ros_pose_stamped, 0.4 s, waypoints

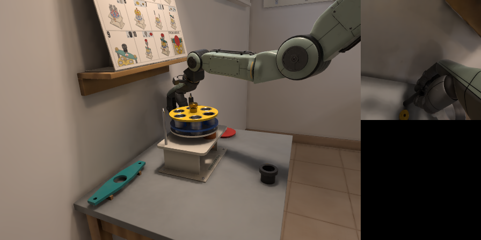R 668 -468 95, 0 0 -100, 71 -71 0, 8, tips 20 44 148, 31 71 150, 8 70 150, -13 49 73. Camera 500 439 397, 17 -93 -32, -99 -15 -6
pose: {position: {x: 0.6681, y: -0.4683, z: 0.0946}, orientation: {x: -0.924, y: -0.382, z: 0.000, w: 0.000}}
gripper: {position: 0.0078}
thumb: {thumb_x: 0.0198, thumb_y: 0.0438, thumb_z: 0.1482}
index: {index_x: 0.0314, index_y: 0.0714, index_z: 0.1496}
middle: {middle_x: 0.0084, middle_y: 0.0698, middle_z: 0.1498}
ring: {ring_x: -0.0134, ring_y: 0.0489, ring_z: 0.0726}

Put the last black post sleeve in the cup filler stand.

pose: {position: {x: 0.6588, y: -0.4664, z: 0.1360}, orientation: {x: -0.924, y: -0.382, z: -0.001, w: 0.000}}
gripper: {position: 0.0000}
thumb: {thumb_x: 0.0200, thumb_y: 0.0550, thumb_z: 0.1444}
index: {index_x: 0.0301, index_y: 0.0654, index_z: 0.1477}
middle: {middle_x: 0.0081, middle_y: 0.0640, middle_z: 0.1475}
ring: {ring_x: -0.0134, ring_y: 0.0505, ring_z: 0.0686}
